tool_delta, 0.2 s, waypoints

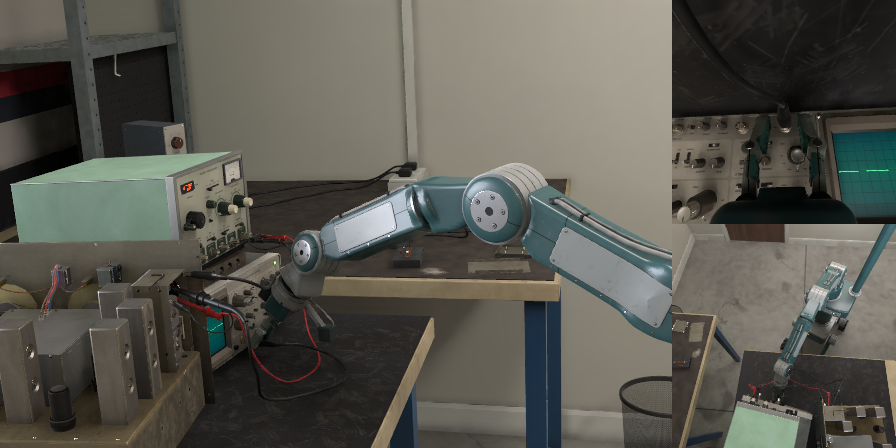R -166 581 1524, -56 79 26, -43 0 -90, 26. Base. Camera 1476, -2 25 97, 100 6 0

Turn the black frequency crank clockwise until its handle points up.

R507500478499499501516 B500500500
